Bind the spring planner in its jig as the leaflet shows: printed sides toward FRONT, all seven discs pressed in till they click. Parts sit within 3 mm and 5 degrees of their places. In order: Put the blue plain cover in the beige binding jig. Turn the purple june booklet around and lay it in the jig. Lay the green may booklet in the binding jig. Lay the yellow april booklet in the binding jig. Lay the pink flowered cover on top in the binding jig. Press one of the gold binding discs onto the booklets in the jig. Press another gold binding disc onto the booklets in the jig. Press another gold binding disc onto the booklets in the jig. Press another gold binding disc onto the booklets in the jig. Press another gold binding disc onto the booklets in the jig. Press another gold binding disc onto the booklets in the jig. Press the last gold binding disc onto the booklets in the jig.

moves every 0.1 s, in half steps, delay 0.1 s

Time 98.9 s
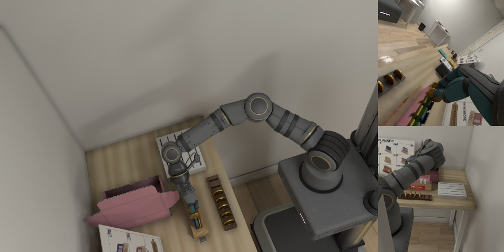C554 R468806387505599488533487406000t514534604i517545605m502545604e525750446

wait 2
R500504500
R502508501t503527485i499480490m502491495
R501510502t501510496i500493497m501497498
R501510502t500499500i500501500m499500500
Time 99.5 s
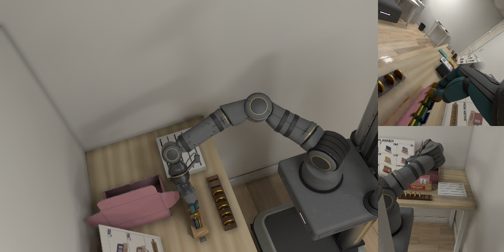C554 R468806387505599488533487406000t514534604i517545606m504545605e525750446

Rt500499500i500501500m499501500
Rt500499500i500501500m499502500
Rt500498500i500502500m500502500
R500498500m499503500
R503480503t500494500i500506499m500507500
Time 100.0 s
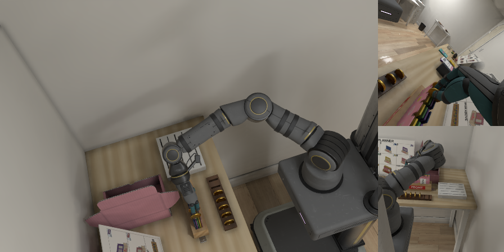C554 R468807388505599488533487406003t514531604i518548606m502547605e525751447

R509464511502502501500t499495500i500505499m500508500
R531468538504504501500i500503499m501506500
R555488565508506502500i500501500m501501500
R571518588510506503500m501499501
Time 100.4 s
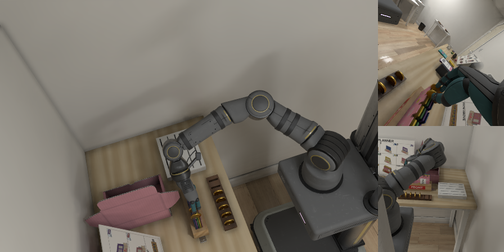C554 R470803391504599489532488406015t513526604i517553605m503554604e530747451

R574544593508506502500
R568570591506504502500
R560586583
R547592569e536522541
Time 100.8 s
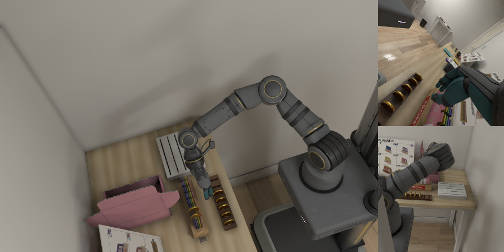C554 R480809403502600493529492405015t513526604i517553605m503553605e538744459

R537588556e523524529
R525574538
R515556523
R506534510
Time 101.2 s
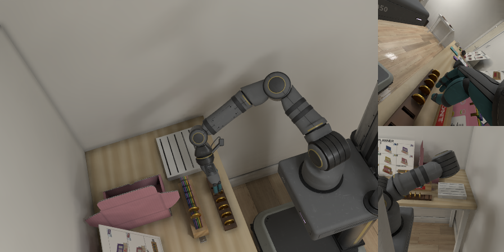C554 R487822413502600493529493405015t513526604i517553605m503553605e543748465

R501518502
hold
R500502500
hold
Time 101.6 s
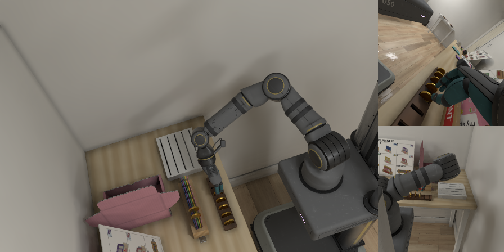C554 R488827414502600493529493405015t513526604i517553605m503553605e543750466

hold
R500500500
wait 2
R501516498
R499530498
R499540498
R499538498t500502500i500498500m500497500
